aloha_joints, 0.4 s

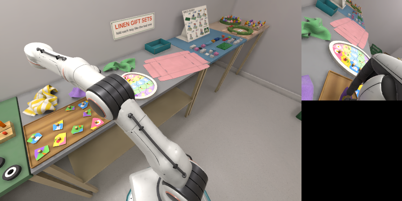R joints -36 42 55 -82 128 71, 651 259 84, 1 -6 -100, 15 -99 6, 0, tips 21 51 176, 23 79 178, 9 62 94, -14 58 83, -30 58 75. Torso joints 357. Base. Camera 17 133 583, 64 -21 -74, -31 -95 0
[-0.635, 0.729, 0.957, -1.427, 2.233, 1.233, 0.00, 0.021, 0.051, 0.176, 0.023, 0.079, 0.178, 0.009, 0.062, 0.094, -0.014, 0.058, 0.083, -0.030, 0.058, 0.075, 0.357, 0.000, 0.000, 0.000]

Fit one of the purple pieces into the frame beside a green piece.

[-0.611, 0.421, 1.430, -1.227, 1.654, 1.291, 0.00, 0.022, 0.060, 0.174, 0.024, 0.071, 0.175, 0.009, 0.063, 0.090, -0.014, 0.060, 0.080, -0.030, 0.059, 0.072, 0.357, 0.000, 0.000, 0.000]
